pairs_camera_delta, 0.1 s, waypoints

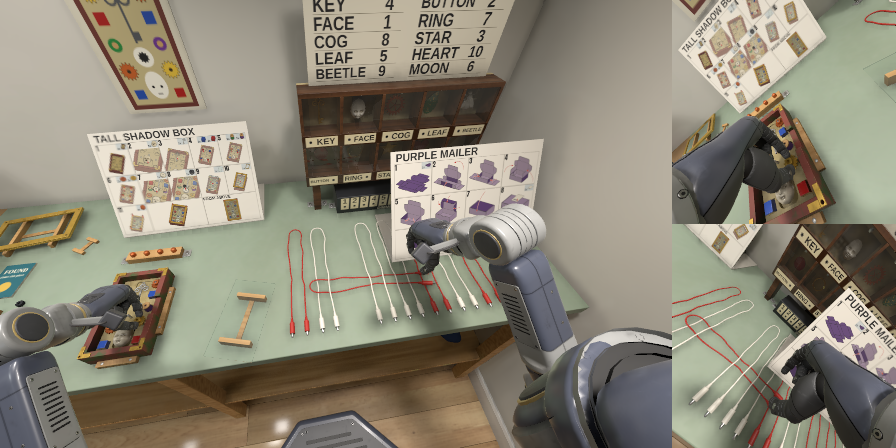R 181 77 575, 0 68 74, -31 -70 64, 24, tips 15 19 124, 15 74 125, 7 43 74, -10 40 66, -21 39 59. L -445 209 580, 0 67 74, 16 74 -66, 3, tips 14 -33 124, 16 -57 125, 6 -44 66, -10 -42 58, -22 -41 53. Base. Camera 619, 0 -68 -73

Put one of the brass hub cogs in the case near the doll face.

R: position x=+0 y=+0 z=+0 grip=+1 thumb thumb_x=+0 thumb_y=+0 thumb_z=+0 index index_x=+0 index_y=-1 index_z=+0 middle middle_x=+0 middle_y=+0 middle_z=+0 ring ring_x=+0 ring_y=+0 ring_z=+0 little little_x=+0 little_y=+0 little_z=+0 | L: position x=+0 y=+2 z=+4 rotation rx=-0.1 ry=+0.9 rz=+1.5 grip=-3 thumb thumb_x=+0 thumb_y=-4 thumb_z=-1 index index_x=+0 index_y=+4 index_z=-1 middle middle_x=+0 middle_y=+0 middle_z=+0 ring ring_x=+0 ring_y=+2 ring_z=+1 little little_x=+1 little_y=+1 little_z=+2 | base forward=+0 left=+0 turn_left=+0.0
